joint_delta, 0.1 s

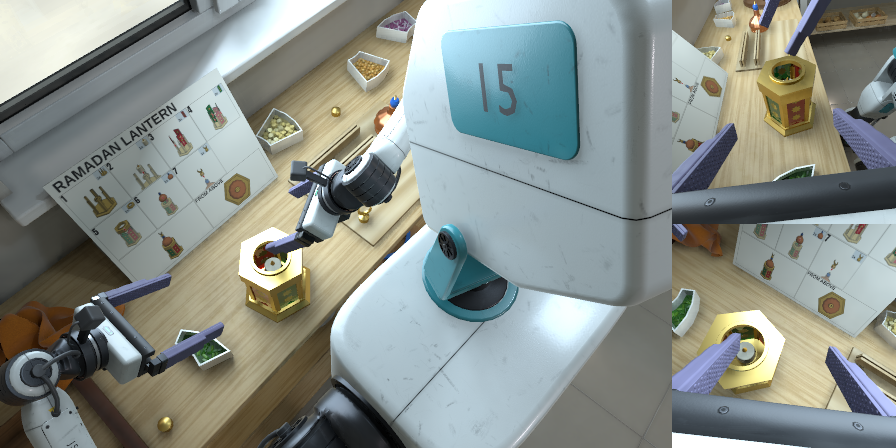R joints 92 26 -94 132 -128 82 79, 418 -5 209, 55 24 -80, 48 -87 6, 114. L joints 14 48 4 107 -76 95 -57, 403 227 207, 5 -81 -59, -99 -9 4, 128. Torso joints 385. Base. Camera 18 248 978, 37 -35 -86, -69 -72 0

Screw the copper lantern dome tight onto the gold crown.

R521613486509555414328494 L554439428444498515442500
